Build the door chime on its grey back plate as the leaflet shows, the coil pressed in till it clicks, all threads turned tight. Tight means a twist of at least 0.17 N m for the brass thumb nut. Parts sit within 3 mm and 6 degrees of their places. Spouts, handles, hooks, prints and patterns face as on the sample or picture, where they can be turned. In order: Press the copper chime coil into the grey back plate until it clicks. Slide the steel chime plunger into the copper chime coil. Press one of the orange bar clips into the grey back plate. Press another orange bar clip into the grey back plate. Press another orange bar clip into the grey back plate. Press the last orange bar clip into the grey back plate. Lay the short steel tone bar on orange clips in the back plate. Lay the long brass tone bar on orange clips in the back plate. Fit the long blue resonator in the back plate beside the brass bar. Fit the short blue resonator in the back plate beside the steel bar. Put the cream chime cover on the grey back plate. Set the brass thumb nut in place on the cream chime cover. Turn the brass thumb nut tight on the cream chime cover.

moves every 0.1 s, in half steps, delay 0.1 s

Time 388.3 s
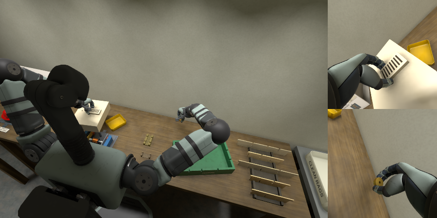C546 R538705426500600500474500597020t512522605i520553605m505554605r492536547e554622341 L397696427500600500487500401033t513484604i520439605m506439605r492464547e370589373

L537494476500538500500
L538494480500536500500e476512502
L539492484500536500500e479514506
L541492489499538498500e486514508
L542492493499538498500e495512514
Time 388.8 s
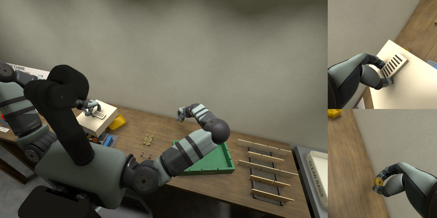C546 R538705426500600500474500597020t512522605i520553605m505554605r492536547e554622341 L408695422500600500454500411033t514484604i520438605m506438605r492464547e363591372

Rt501517494m501495498 L543494497500538500500e501512518
L544492501500538500500
L544492503500538500500
L545490505500538500500
L544492503500536500500
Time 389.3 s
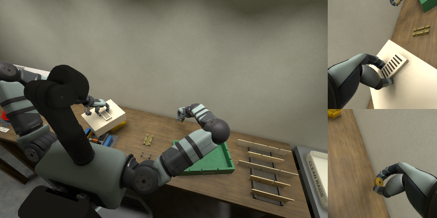C546 R538705426500600500474500597020t511522604i520553605m506555605r492536547e554622341 L419694423500600500426500433033t514484604i520438605m506438605r492464547e363594376

L546492502501536498500
Rt504516495 L546492502501538498500
L544492503500538500500
L544492503500538500500
L544490503500538500500
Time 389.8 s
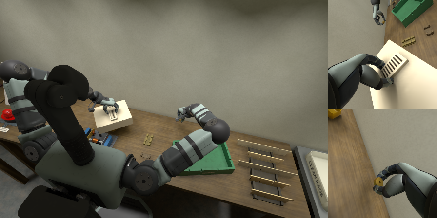C546 R538705426500600500474500597020t512522604i520553606m506555605r492536547e554622341 L433692425500600500406500466033t514484604i520438605m506438605r492464547e370597383

L544490503500538500500t503466487
L544492503502536499500
L544492503501536498500
L544492501499538498500
L544492503500538500500
